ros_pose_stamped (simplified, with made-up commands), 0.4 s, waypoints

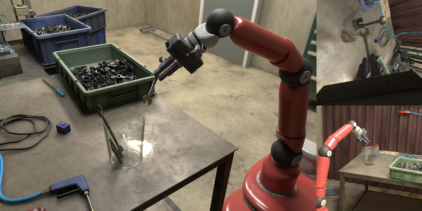R 546 -225 1017, 55 -45 -70, 65 -30 70, 11. Camera 1005 372 1359, -52 -68 -51, -80 60 2
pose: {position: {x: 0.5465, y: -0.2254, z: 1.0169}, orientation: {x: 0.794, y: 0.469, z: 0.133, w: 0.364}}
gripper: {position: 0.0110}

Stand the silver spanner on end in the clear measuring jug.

pose: {position: {x: 0.6004, y: -0.2109, z: 1.0428}, orientation: {x: 0.648, y: 0.615, z: -0.023, w: 0.449}}
gripper: {position: 0.0000}
